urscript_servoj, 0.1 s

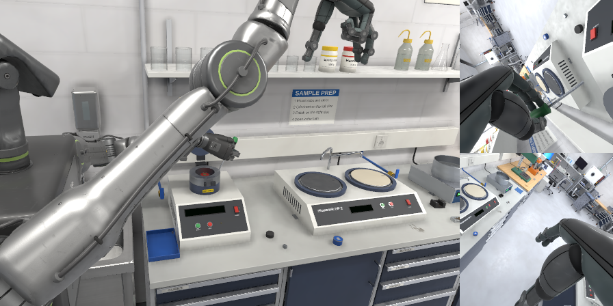R joints 125 8 27 14 -111 25, 709 42 827, 0 -1 -100, 100 1 0, 114, tips 18 -13 147, 28 124 148, 8 125 149, -12 48 79, -25 47 71. L joints 12 68 113 30 -58 -45, 659 643 363, 57 76 -32, -72 65 26, 17, tips 18 -38 148, 28 -72 150, 7 -73 149, -12 -51 66, -26 -49 61. Torso joints 914. Camera 263 -644 902, 28 88 -38, 96 -28 5
servoj([2.1856, 0.1340, 0.4760, 0.2480, -1.9429, 0.4359]) # right
rq_move(0) # right
set_thumb([0.018, -0.013, 0.147]) # right
set_index([0.028, 0.124, 0.148]) # right
set_middle([0.008, 0.125, 0.149]) # right
set_ring([-0.012, 0.048, 0.079]) # right
set_little([-0.025, 0.047, 0.071]) # right
servoj([0.2085, 1.1830, 1.9709, 0.5318, -1.0086, -0.7913]) # left
rq_move(217) # left
set_thumb([0.018, -0.038, 0.148]) # left
set_index([0.028, -0.072, 0.150]) # left
set_middle([0.007, -0.073, 0.149]) # left
set_ring([-0.012, -0.051, 0.066]) # left
set_little([-0.026, -0.049, 0.061]) # left
set_torso([0.914])

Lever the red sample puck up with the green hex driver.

servoj([2.1861, 0.1341, 0.4722, 0.2474, -1.9398, 0.4346]) # right
set_little([-0.025, 0.046, 0.072]) # right
servoj([0.0654, 1.1708, 1.9353, 0.1179, -0.8121, -0.6393]) # left
rq_move(250) # left
set_thumb([0.020, -0.057, 0.142]) # left
set_index([0.026, -0.061, 0.146]) # left
set_middle([0.007, -0.066, 0.145]) # left
set_little([-0.025, -0.049, 0.061]) # left
